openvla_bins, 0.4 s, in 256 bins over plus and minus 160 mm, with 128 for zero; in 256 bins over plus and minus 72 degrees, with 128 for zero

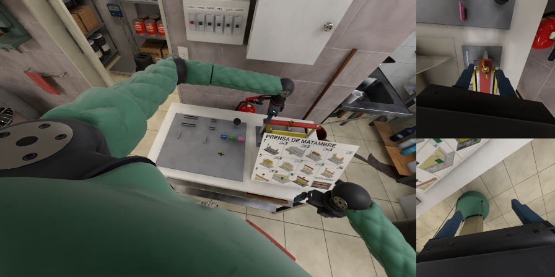R 435 291 633, 0 54 84, 88 40 -26, 110. L 348 -122 865, 0 53 85, 35 -79 50, 50. Base. Head 29 57. Camera 854, -1 -53 -84

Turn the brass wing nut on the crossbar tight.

128 128 128 128 128 128 255 128 128 128 128 128 128 24 128 128 128 128 128
